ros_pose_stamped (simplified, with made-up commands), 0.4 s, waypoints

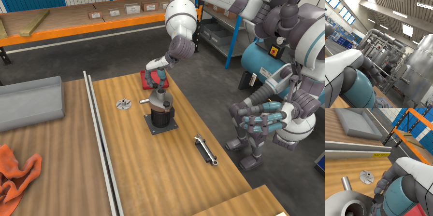R 792 -69 905, -1 -2 -100, 65 -76 1, 22, tips 21 35 154, 30 78 155, 6 78 155. L 647 386 1059, 89 -41 -17, -45 -83 -33, 46, tips 22 -24 153, 30 -91 155, 6 -91 154. Base. Camera 1071 723 1528, -27 -68 -68, -93 36 2
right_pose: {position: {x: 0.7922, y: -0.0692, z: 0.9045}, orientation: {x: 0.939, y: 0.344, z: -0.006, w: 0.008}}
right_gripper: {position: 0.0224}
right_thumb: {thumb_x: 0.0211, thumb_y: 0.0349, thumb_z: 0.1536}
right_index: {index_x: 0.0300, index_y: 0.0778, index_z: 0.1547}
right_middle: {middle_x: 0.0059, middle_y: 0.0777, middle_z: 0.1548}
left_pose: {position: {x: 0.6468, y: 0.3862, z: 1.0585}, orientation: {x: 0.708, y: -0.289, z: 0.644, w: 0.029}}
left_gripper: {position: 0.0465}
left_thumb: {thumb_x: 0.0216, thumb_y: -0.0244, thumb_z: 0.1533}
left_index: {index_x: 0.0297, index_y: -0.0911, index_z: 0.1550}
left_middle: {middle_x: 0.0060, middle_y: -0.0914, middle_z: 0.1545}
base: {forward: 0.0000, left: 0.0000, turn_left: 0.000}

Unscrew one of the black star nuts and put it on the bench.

right_pose: {position: {x: 0.7903, y: -0.0685, z: 0.9045}, orientation: {x: 0.745, y: 0.667, z: -0.007, w: 0.007}}
right_gripper: {position: 0.0053}
right_thumb: {thumb_x: 0.0228, thumb_y: 0.0577, thumb_z: 0.1470}
right_index: {index_x: 0.0291, index_y: 0.0652, index_z: 0.1503}
right_middle: {middle_x: 0.0057, middle_y: 0.0699, middle_z: 0.1514}
left_pose: {position: {x: 0.6473, y: 0.3855, z: 1.0597}, orientation: {x: 0.709, y: -0.288, z: 0.643, w: 0.029}}
left_thumb: {thumb_x: 0.0215, thumb_y: -0.0247, thumb_z: 0.1533}
left_index: {index_x: 0.0297, index_y: -0.0909, index_z: 0.1549}
left_middle: {middle_x: 0.0060, middle_y: -0.0913, middle_z: 0.1545}
base: {forward: -0.0001, left: 0.0001, turn_left: 0.000}
